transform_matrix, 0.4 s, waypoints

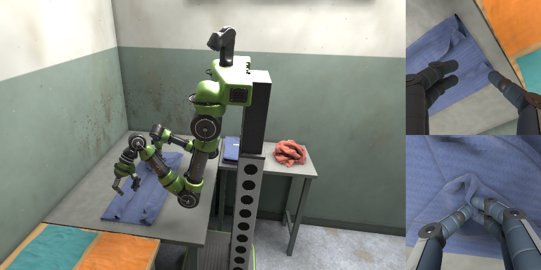R 452 -235 868, 0 0 -100, -26 96 0, 0, tips 0 -7 147, 12 6 148, -12 4 148. L 426 287 1022, 1 0 -100, 64 77 0, 40, tips 0 29 145, 12 -28 147, -12 -28 146. Base. Camera -32 1111 1760, 13 -88 -46, -99 -15 2
right matrix: -0.965 -0.263 -0.001 0.452 -0.263 0.965 0.001 -0.235 0.001 0.001 -1.000 0.868; gripper: 0.000; thumb: 0.000 -0.007 0.147; index: 0.012 0.006 0.148; middle: -0.012 0.004 0.148
left matrix: -0.766 0.643 0.007 0.426 0.643 0.766 -0.001 0.287 -0.006 0.004 -1.000 1.022; gripper: 0.040; thumb: 0.000 0.029 0.145; index: 0.012 -0.028 0.147; middle: -0.012 -0.028 0.146
base: 0.000 0.000 0.000

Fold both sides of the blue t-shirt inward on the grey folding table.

right matrix: -0.967 -0.254 0.017 0.449 -0.254 0.967 0.000 -0.234 -0.017 -0.004 -1.000 0.875; thumb: 0.000 0.025 0.125; index: 0.012 -0.021 0.132; middle: -0.012 -0.023 0.132
left matrix: -0.766 0.643 0.006 0.426 0.643 0.766 -0.001 0.287 -0.005 0.003 -1.000 1.022; thumb: 0.000 0.030 0.145; index: 0.012 -0.029 0.146; middle: -0.012 -0.030 0.146
